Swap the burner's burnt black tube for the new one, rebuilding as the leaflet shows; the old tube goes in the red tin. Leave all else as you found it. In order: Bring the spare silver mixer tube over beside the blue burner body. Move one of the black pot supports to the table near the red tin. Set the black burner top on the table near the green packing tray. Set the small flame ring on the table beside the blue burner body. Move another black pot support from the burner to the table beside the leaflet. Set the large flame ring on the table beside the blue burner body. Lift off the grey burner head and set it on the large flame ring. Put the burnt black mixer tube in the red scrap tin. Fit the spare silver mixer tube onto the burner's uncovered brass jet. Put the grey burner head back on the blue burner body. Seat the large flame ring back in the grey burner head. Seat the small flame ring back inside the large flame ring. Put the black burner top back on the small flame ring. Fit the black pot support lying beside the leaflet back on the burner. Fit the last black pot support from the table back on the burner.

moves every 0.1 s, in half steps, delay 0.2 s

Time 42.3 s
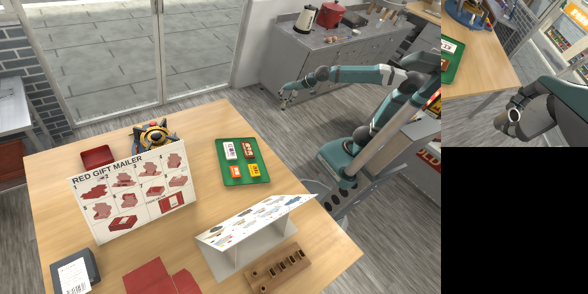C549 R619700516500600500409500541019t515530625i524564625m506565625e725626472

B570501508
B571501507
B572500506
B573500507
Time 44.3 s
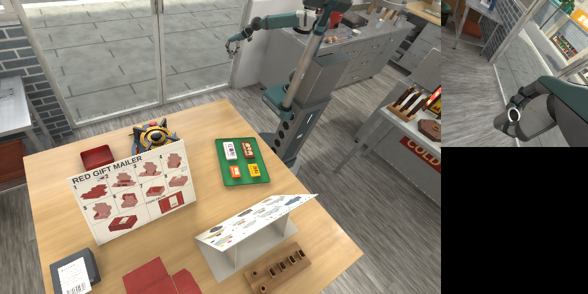C549 R549701627500600500405500531019t516530625i524564625m506565625e659626595

B517500502
B511500501
hold
B502500501
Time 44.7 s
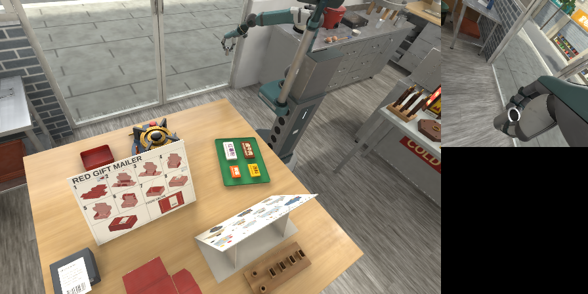C549 R543701635500600500405500530019t516530625i524564625m506565625e653626604

B504500503
B508500507
B512500511
B515500515
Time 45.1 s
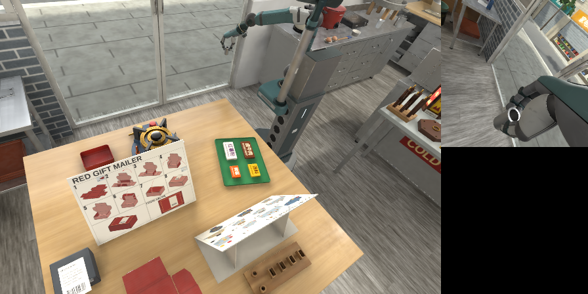C549 R542700636500600500405500530019t516530625i524564625m506565625e652626605

B519501518
B522501521
B526501522
R500500498 B529501525
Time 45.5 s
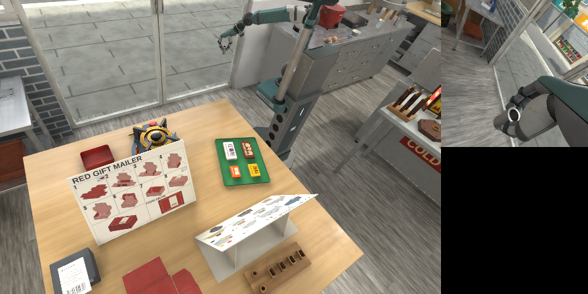C549 R537700636500600500403500526019t516530625i524564625m506565625e648626610

B533501528
B536501532
B539501535
B542502538
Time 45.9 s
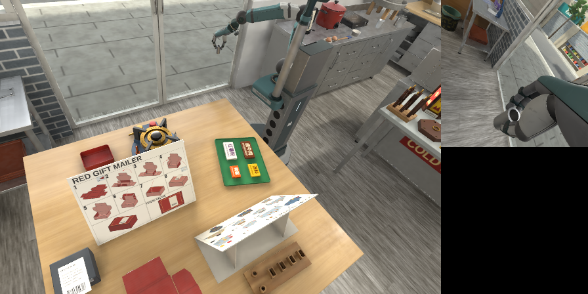C549 R526700637500600500402500518019t516530625i524564625m506565625e640626620

B545502541
B549502543
B551502545
B554503548
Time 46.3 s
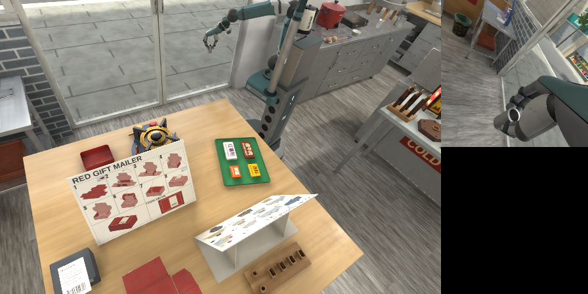C549 R512700636500600500400500506019t516530625i524564625m506565625e626626632

R500498498 B556503550
B558503551
B561503554
B564503556
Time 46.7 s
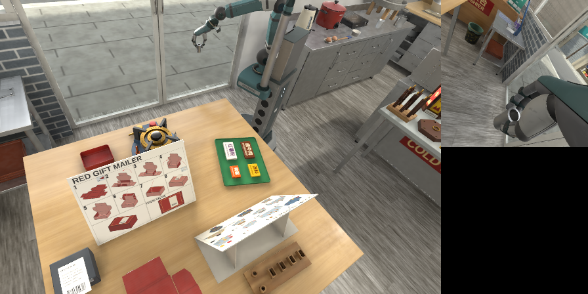C549 R493700632500600500400500492019t516530625i524564625m506565625e607626646

B565504558
Rt500510497 B566504560
B568504561
B570504562
